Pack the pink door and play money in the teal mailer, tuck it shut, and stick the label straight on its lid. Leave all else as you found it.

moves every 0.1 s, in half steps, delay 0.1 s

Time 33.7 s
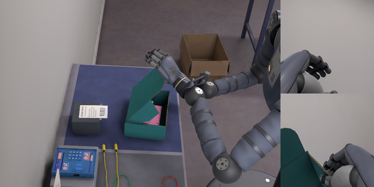C539 R530771614404518477472468590000t517541624i522558626m504552625r488549621l472551609e649781645 L524730591441529576539592495038t515480625i521427626m504427625r488426621l472425609e580752476

Rt500499500i500501500m500501500r500501500l500501500 L514510503
Rt500498500i500502500m499502500r500503500l500503500 L506506500
Rt499497500i500503500m500504500r500504500l500504500
Rt499496500i500504500m500505500r500505500l500505500
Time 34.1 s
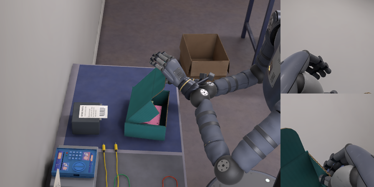C539 R530772614404518477472467590002t518539624i522559626m504553625r488550621l472552609e649781645 L528733592440529574539592496037t515479624i521427626m504427625r488426621l472425609e582755478

R502500502t498489500i500509499m500511500r500510500l500514500
R518496503500496494500i500506499m500510500l500512500
R536490504501492486500r500510500e528488535 Lt500502500
R555486511503488478500i499500500l500504500e539476556
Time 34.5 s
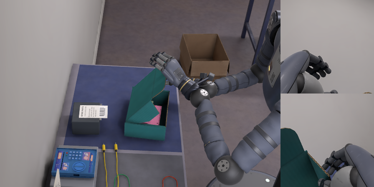C539 R531772615405520475470468590021t516530625i522567625m504564625r488560621l472564609e651780647 L528733592440529574539592496037t516479624i521427626m504427625r488426621l472425609e582755477

R557482521503484472500r500504501e538464572 Lt499502500
R528478539502482468500i500499500l500502500e509454588
R489478551502480468500t499506500i500496500m500496500r500497500l500495500e469444598 Lt499502500
R458480546502480468500i500495500r500495500e439440591
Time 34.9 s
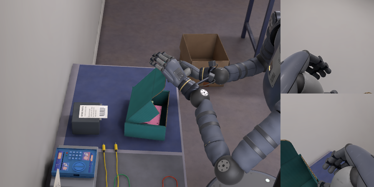C539 R541769619414539466454474585024t516527624i521567625m504566625r488566622l472568609e656773662 L528733592440529574539592496037t515479624i521427626m504427625r488426621l472425609e582755478

R442486535502480466500i500495500m500496500r500495500l500494500e422440572
R429494520502482466500t500505500i500495500m500496500r500495500l500495500e406448547 L500500500t499502500
R418498508502482466500i500495500m500496500r500496500l500497500
R412500501502480466500t500501499i500499499m501500500
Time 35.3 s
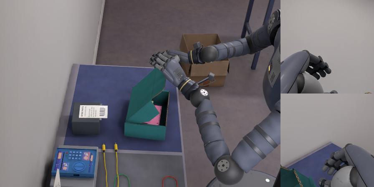C539 R530766627432559456437485577012t515534625i521561626m504561625r488561622l472561609e640761678 L528733592440529574539592495038t515480624i521427626m504427625r488426621l472425609e582755478

R414500498502480464500t501506498i500496499m500498500 Lt500502500
R417506492500482466500t500502499i500498500m500499500
R421514484500482466500t501507498i500496499m500498499
R432530463502480466500t501510497i500495498m500498499
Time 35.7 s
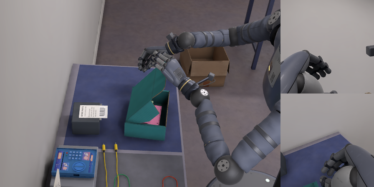C539 R512768626456574449425502566004t515539623i521557625m504559625r488558622l472560609e618753677 L528733593440529574539592496038t515480624i521427626m504427625r488426621l472425609e582755478

R443544445502480468500t501511497i500495498m500498499
R450556432502482468500
R454562430502482468500t500498501i500500501m500501501 L500500500500500502500
R463562434502482470500t499491502i500503501m500501501 L504498498503500516500e508510502
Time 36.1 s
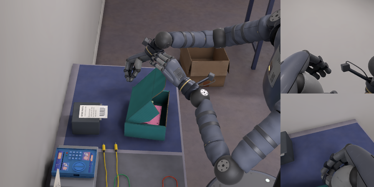C539 R500777615484582445419521555000t516545622i521555624m504557624r488558622l472560609e598749665 L528733593440529574539592495038t515480624i521427626m504427625r488426621l472425609e582755478

R475556441503486474500t499492502 L506496498504500530500
R494548456503490480500 L510498499504500536500
R506538470503492486500t500498501 L512500499506500538500
R507520486502496492500 L520508499506500538500
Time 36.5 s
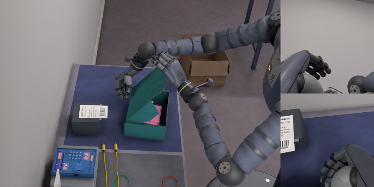C539 R495789602508584446419537546005t515537624i521557625m504558625r488558622l472560609e586747649 L529732592435517575522598497038t515480624i521427626m504427625r488426621l472425609e584758478

L528518501504500538500
L530526498504500538500
Rt500497500 L528532499504502536500
R500504500t499496501 L524538499504502534500t499505500
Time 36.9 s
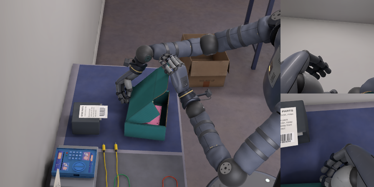C539 R496791600512584447420539545004t515539624i521558625m504558625r488558622l472560609e585746647 L535733591433496574494600501035t515477624i521427626m504427625r488426621l472425609e585759479

L518546501503500528500t499507500
Rt498494501 L510550501503500518500t498510501
Rt497492502 L500552502t498512501
Rt496489502 L490552503t497514501
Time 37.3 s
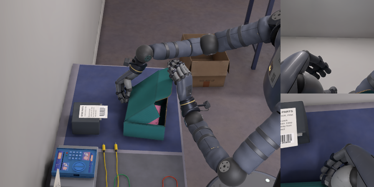C539 R496791601511584447419539545000t517542623i521558625m504558625r488558622l472560609e585746647 L541740591436481574476597503030t517472623i521427626m504427625r488426621l472425609e585760480

Rt496487503 L486550505500502500500t497515501
Rt495487503 L486548505499502490500t496512500
Rt495489502 L488550501497500476500
L488540501496500468500t498504499
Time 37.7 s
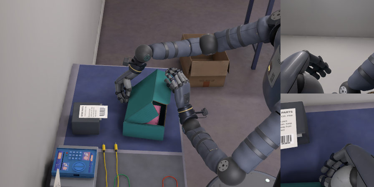C539 R496791601512584447420539545006t516537624i521558625m504558625r488558622l472560609e585746647 L539750591436484575479598503042t515484625i521427626m504427625r488426621l472425609e586761482

L486526501496500464500t499503500
L486522501494500462500t499504500
L488522503494500464500
L492526502494500462500
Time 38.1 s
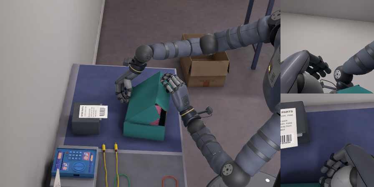C539 R496791601512584447420539545007t515535624i521558625m504558625r488558622l472560609e585746647 L537757591434503575505600500037t515479624i521427626m504427625r488426621l472425609e590764480

L494532502494500460500
L494538502494500460500t497511502
L492542502494498462500t496512502
Rt497493501 L490542503496498462500
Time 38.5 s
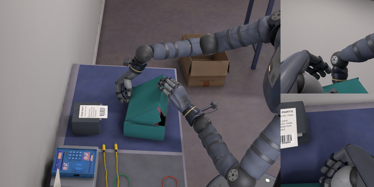C539 R496791600512584447420539545007t515536624i521558625m504558625r488558622l472560609e585746647 L537763591439524575533594496035t517477623i521427626m504427625r488426621l472425609e595766478

L490540503496500462500t495508501
Rt497494501 L490536501494500466500t495504500e498498498
L492532498494498468500t495500500
Rt497495501 L496530498497498474500t498494499i500503499m500502499r500507500l500506500
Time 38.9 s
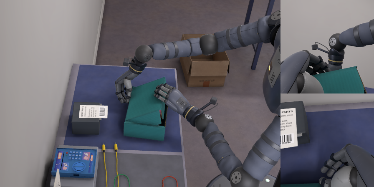C539 R496791601512584447420539545008t515535625i521558625m504558625r488558622l472560609e585746647 L536772592448543574557582493046t516488625i521427626m504426626r488426621l472425609e597767478

Rt497496501 L500526500497500480500t500486498i500506499m500503499r499500500
L500518500t501479497i500508499m500504499r500501500l500501500
Rt497497500 Lt501481497i500506499r500501500l500501500
Li500504499m500504499r500502500
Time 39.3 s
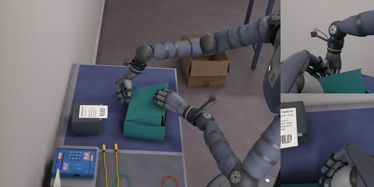C539 R496791600512584447420539545008t515535625i521558625m504558625r488558622l472560609e585746647 L536777592454552573569572492038t515484625i521433625m504429625r488426621l473426609e596767477

Lt500491499i500502500m500504500r499501500l499501500
Lt499494499i500501500m500503500
L496502500500500496500t499496500i501500500m500502500l499500500
Rt498497501 L500496500497500484500t500498500i500500499m500500499r501500500
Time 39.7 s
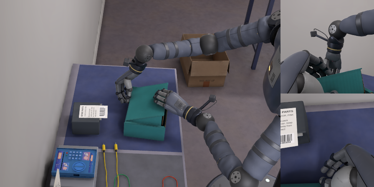C539 R496791600512584447420539545007t515536624i521558625m504558625r488558622l472560609e585746647 L536777592454552572569572492034t516480624i521434625m504429625r488426621l474426609e596767477

R502502500 L504492500494500470500t500500499i500499500m500499500r501499500l500499500
R500486504e499490510 L508498502492498464500t500500499i499498500m500498499r500498500l500498500e458466494
R498466508500498502500t498493500i500504500m500504500r500504500l500504500 L510506501488496465500t500502500i500496501m500497500r500497500l500497500
R503454514500488506500t500491500i500507500m500507500r500507500l500507500 L514520501482492467500t500504500i500495500m500496500r500497500l500497500
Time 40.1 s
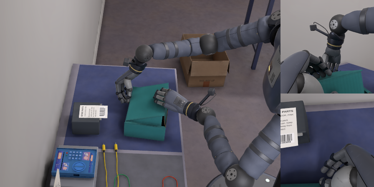C539 R496790600512584447420540545009t513534625i521558625m504558625r488558622l472560609e585745648 L537776591464562570580559490036t516481624i521433624m504427625r488423621l474424609e591762476

R509456518503476510500t501495499 L514528501479490473500t500508500i500487500m500491500r500491500l499491500
R515470517505468512500t502499499 L512532499477490481500i500488500m500491500r499492500l499491500
R517482517503466512500 L508532500477492489500t499504500m500494500r498494500l499495500
R519488517503466512500t501502500 L502526500482494495500i500496500e489498519
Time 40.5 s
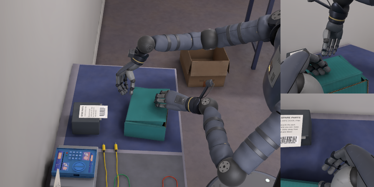C539 R498781604515586451411533532022t514528624i521564625m504564625r488565622l472567610e586743654 L540782591473577558591540488054t516488624i521421625m504419625r489413622l473414609e585759480

R519488517505464514500 L500518500488496499500e493498514
R519490517505464514500 L498512498494496500500r499502500e496500508
R519490517503464512500 L498504498496498500500
R521490517503464512500 L498486498498498500500r498504500
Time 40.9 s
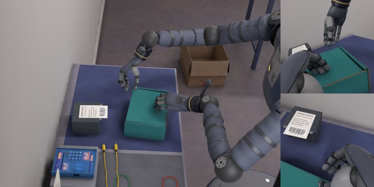C539 R502779608518589458403523508020t515529624i521565625m504565625r488565622l472567610e590743660 L541787591473583549592537488058t515490624i521417625m504417625r488410621l473414609e583759483

R521490517503464512500 L496468500t500495500i500505500m500504500r499504500l500504500
R523488517503464512500 L474456497498494504500t500487500i500513500m500512500r500511500l500512500
R523486517503464512500 L446456495494490508500r501512500l500511500e473478515
R523490517503464512500 L423466492491486511500t500500501i500499500m500500501r501510500l500505500e467474520
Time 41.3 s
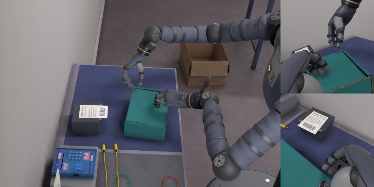C539 R507777612520592465403514481020t515530624i521565625m504565625r488565622l472567610e593743665 L538781590471583547592538489048t515485624i521423625m504421625r487416621l473419609e581757484

R523490517503464512500 L409476489489484511500t500496500i500501500m500499500r500509500l500504500e469476526
R523488517503466512500 L405484489487482511500t500499500i500503500m500503500r500503500e473478527
R523488517505466512500 L405490489487482513500t500495500i500504501r500504500e476478531
R523490515505464512500 L405494489485484513500i500503500m500505500e476480535
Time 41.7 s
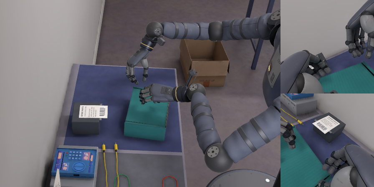C539 R512774616520594473410506456020t515530624i521565625m504565625r488565622l472567610e596742670 L519775587459584535589545496036t515478624i521428625m504426625r487428621l473427609e574752489

R521492515503466510500 L405498489485484513500t500495499m500501500e478482537
R517492513500474508500 L407508487483482515500t500499500m500501500e482486543
R512494509500482506500 L411522483481482517500e486490547
R506498504502490504500 L421534478479482517500m500501500
